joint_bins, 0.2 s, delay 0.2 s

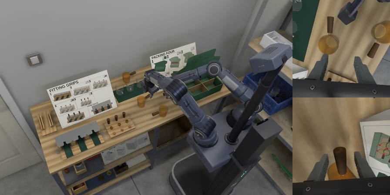R joints -34 79 13 61 -57 63 -4, 534 144 900, 30 -19 -93, 92 -20 34, 50. L joints 23 24 13 94 -26 52 -72, 498 335 1040, 15 -4 -99, -95 -28 -13, 50. Torso joints 589. Base. Camera -431 913 2323, 54 -33 -77, -47 -88 5

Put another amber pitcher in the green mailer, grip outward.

128 129 128 127 128 129 128 19 128 128 128 128 128 128 128 117 128 128 128 128
